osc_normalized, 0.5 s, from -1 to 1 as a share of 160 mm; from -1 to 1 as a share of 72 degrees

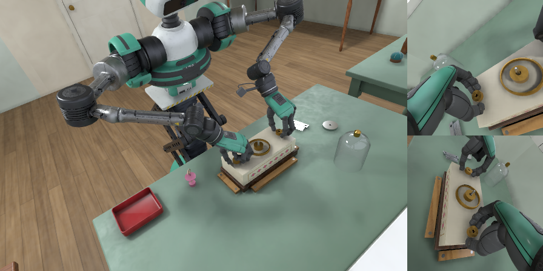R 519 -104 91, 0 -1 -100, 46 89 -1, 27, tips 15 25 125, 24 67 126, 6 67 125, -10 41 65, -22 39 58. L 518 93 91, 0 0 -100, -100 -6 0, 28, tips 15 -25 124, 24 -67 126, 6 -68 126, -10 -41 60, -22 -40 54. Base. Camera 966 -426 674, -68 35 -64, 56 81 -16

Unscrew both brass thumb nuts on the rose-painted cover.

[0.002, 0.003, 0.002, -0.003, -0.002, -0.587, 0.44, 0.000, 0.000, 0.000, 0.000, -0.006, -0.001, 0.000, 0.000, 0.000, 0.000, 0.000, 0.007, -0.001, -0.001, 0.009, -0.003, -0.007, -0.001, 0.002, 0.005, -0.584, 0.43, 0.000, 0.000, 0.000, 0.000, 0.000, 0.000, 0.006, 0.003, 0.000, 0.001, -0.001, 0.018, 0.004, -0.001, 0.015, 0.000, 0.000, 0.000]
